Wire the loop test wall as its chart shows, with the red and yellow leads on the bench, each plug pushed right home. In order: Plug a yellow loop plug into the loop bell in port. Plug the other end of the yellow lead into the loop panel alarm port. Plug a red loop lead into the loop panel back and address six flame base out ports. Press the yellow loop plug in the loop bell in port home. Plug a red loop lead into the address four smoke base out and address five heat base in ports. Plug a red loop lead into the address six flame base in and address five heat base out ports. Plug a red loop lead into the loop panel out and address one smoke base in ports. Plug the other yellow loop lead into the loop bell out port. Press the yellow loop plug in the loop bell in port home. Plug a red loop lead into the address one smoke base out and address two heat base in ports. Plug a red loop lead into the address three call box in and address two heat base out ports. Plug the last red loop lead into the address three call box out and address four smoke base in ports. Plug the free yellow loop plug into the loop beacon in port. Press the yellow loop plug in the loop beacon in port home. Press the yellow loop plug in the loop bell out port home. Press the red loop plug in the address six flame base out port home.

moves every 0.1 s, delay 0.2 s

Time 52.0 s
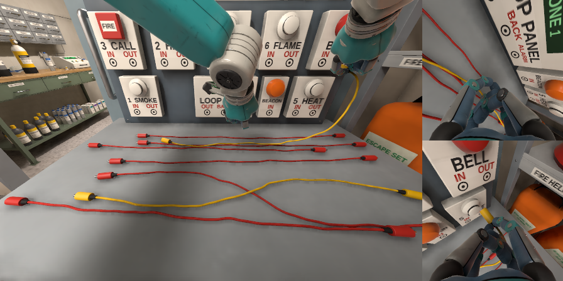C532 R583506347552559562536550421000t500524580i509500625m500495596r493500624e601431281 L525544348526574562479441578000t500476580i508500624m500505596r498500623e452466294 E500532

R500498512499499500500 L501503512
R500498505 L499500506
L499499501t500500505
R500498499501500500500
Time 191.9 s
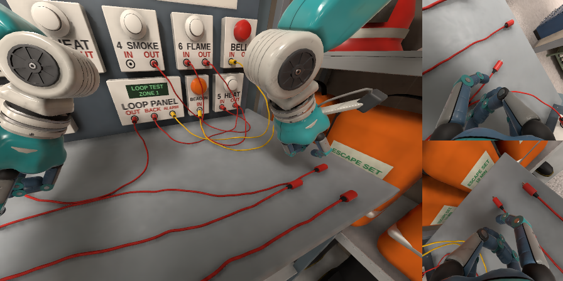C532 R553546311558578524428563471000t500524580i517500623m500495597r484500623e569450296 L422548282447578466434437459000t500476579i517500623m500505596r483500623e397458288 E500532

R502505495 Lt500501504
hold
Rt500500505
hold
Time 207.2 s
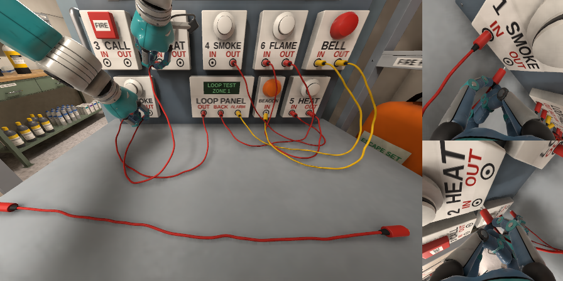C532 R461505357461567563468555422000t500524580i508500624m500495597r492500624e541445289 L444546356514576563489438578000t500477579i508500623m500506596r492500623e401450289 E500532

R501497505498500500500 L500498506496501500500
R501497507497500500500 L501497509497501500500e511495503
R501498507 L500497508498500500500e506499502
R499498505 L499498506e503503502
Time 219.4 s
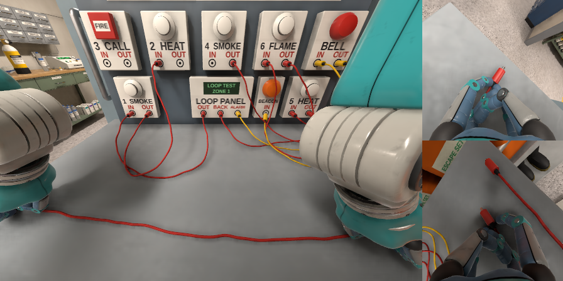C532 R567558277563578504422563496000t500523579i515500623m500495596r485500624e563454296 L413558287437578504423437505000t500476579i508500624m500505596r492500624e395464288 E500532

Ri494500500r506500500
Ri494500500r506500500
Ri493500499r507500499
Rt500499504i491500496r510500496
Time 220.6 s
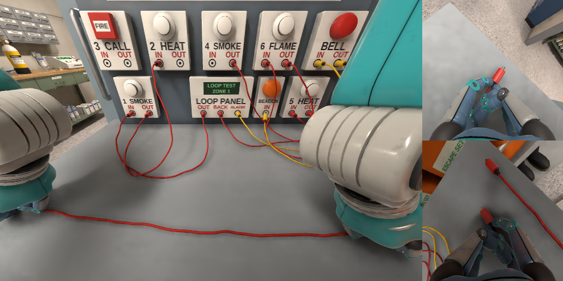C532 R567558277563578504422563496000t500524579i508500624m500495596r491500625e563454296 L413558287437578504422437505000t500476579i508500624m500506596r492500624e395464288 E500532

R493482502500498500500i499500500m500494491r504500498 L502482502500502500500
R487476506500494501500t500499504i499500499r507500496 L503476505500506500500
R477472514501489501500i498500499r510500495 L504473510500511500500
R467472521502483501500i496500497r512500494 L504473516500516500500e502474496
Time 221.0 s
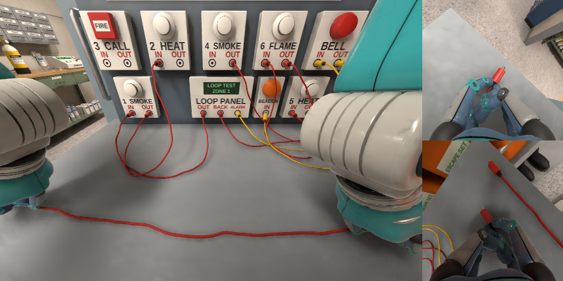C532 R564551279562578506422562493000t500524580i508500624m500495596r491500624e563448295 L414551288437578506423437508000t500476579i508500624m500505596r492500624e394459287 E500532

R458473527502478502500i493500496r512500494 L503474522500520500500
R453473531502475502500i490500494 L503475527500523500500
R452474534502474502500 L503476531500525500500
R452474534502473502500e485481488 L503476533500525501500
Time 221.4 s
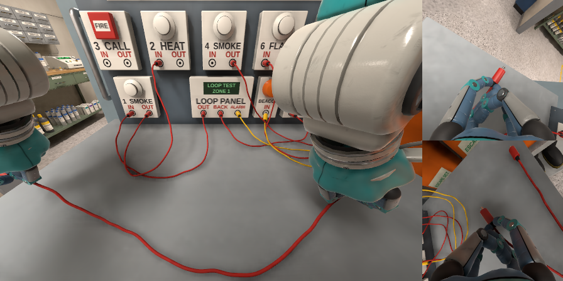C532 R550541288556579523425561474000t500523579i510500624m500494596r494500623e555437290 L415542296441578520426437526000t500476579i508500624m500505596r492500624e394448284 E500532

R452474534502474502500e488482489 L503476532501525501500
R451474534503474503500e491485490 L503475530501525500500
R452474534503475503500 L503475527500525500500
R452474534502476502500 L503474526500525500500
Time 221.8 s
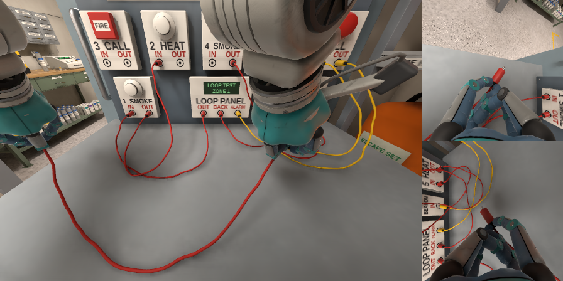C532 R528531304540580545438560449000t500523579i510500624m500494596r493500623e550430286 L417532310452578541441437551000t500476579i508500624m500506596r492500624e389439278 E500532

R453474535502477502500 L503472526501525500500
R452475535502477502500 L503471526501525500500e476494474
R452475534502478502500 L503471528500525500500e479497476
R452475535502478502500 L502472532500525501500
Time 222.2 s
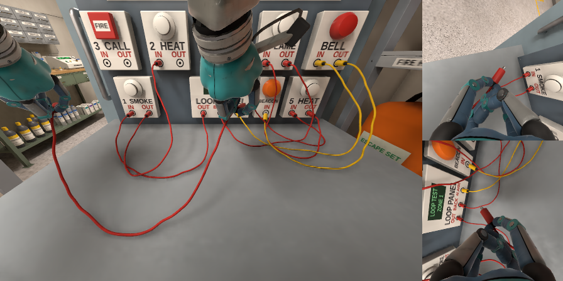C532 R507520320519579558457560432000t500523579i510500624m500494596r493500623e549428284 L418521322470578555463437568000t500476579i508500624m500505596r492500624e381434268 E500532

R454475536502479502500e494506502 L503473535501524501500
R458477537502480502500e493510503 L503475536501521500500
R465481538502483502500e494515506 L501480536500516500500
R475487538501488501500e495520508 L500486536500511500500
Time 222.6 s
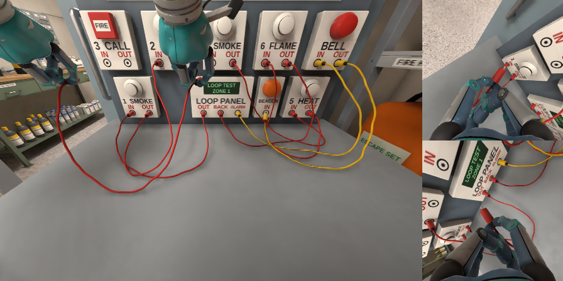C532 R486510335498578563478561424000t500523579i510500624m500494596r493500623e546431285 L420510337491578562489437577000t500476579i508500624m500506596r492500624e378432262 E500532

R486491537501493501500e495521508 L502492533500506500500
R495497531500497501500e496519506 L501497527
R499498521 L500498518
R500498512 L500498510
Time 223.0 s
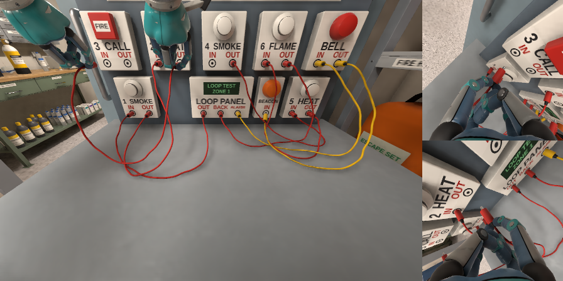C532 R477505351487577563489562422000t500523579i510500624m500494596r493500623e544439288 L421506352500578562500438578000t500476579i508500624m500505596r492500624e382431267 E500532

R500498505 L500498504
hold
hold
hold
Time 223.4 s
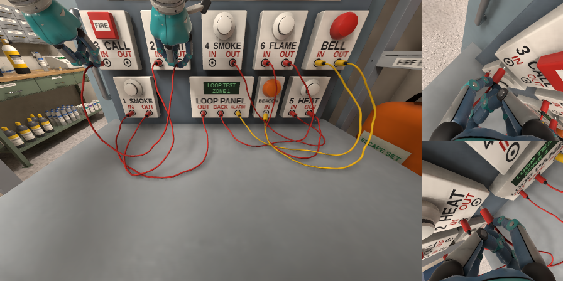C532 R477505357486577563489562422000t500523579i510500624m500494596r493500623e543442289 L421506356500578563500437578000t500476579i508500624m500505596r492500624e384431269 E500532

hold
R499497502499499500500 L500497502499500500500
R499496505497499500500 L501497506498499500500
R500497507496499500500 L501497508497499500500
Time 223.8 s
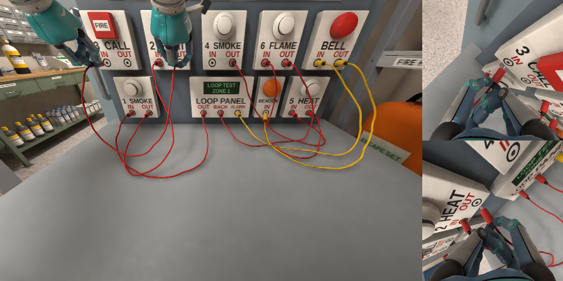C532 R477505357486577563489562422000t500523579i510500624m500494596r493500623e543442289 L421506356500578562500438578000t500476579i508500624m500506596r492500624e384431269 E500532

R500498507497499500500 L501497507
R500498505 L501497506
R499498503 L500498504
R500498502
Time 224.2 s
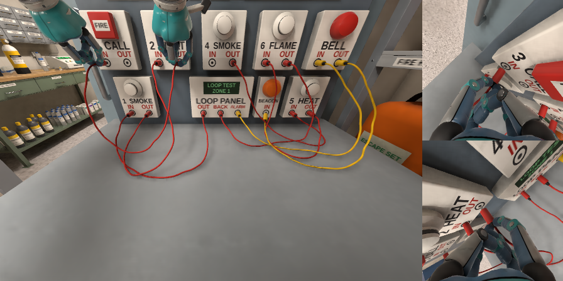C532 R476504360485580559490558419000t500523579i510500624m500494596r493500623e543445289 L421505360499580560499440580000t500476579i508500624m500505596r492500624e386432271 E500532

L500498502
hold
R500499501
hold
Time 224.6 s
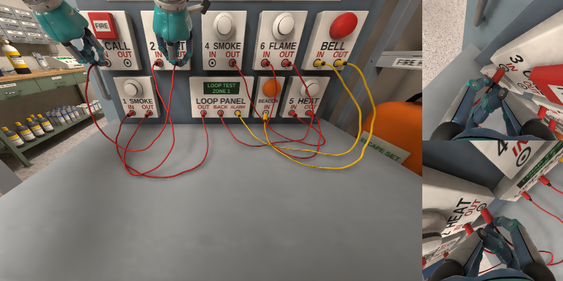C532 R476504361485580559490558419000t500523579i510500624m500494596r493500623e542446290 L421505361499580560499440580000t500476579i508500624m500506596r492500624e387432272 E500532

hold
hold
R501499503 L500499503
R502499506 L500499506
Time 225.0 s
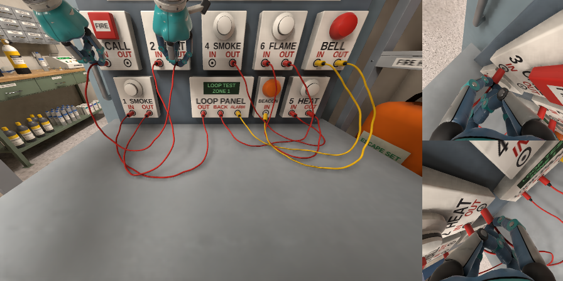C532 R476504361485580559490558419000t500523579i510500624m500494596r493500623e542446290 L421505361499580560499440580000t500476579i508500624m500505596r492500624e387432272 E500532

R501499509i496500499m500494490r500500499 L500499509i498500499r502500499
R501500511i493500499 L500499511i497500498r503500499
R502500511t500500505 L499499511i495500498r504500499
Ri493500499 Lt500500505i494500497r506500498
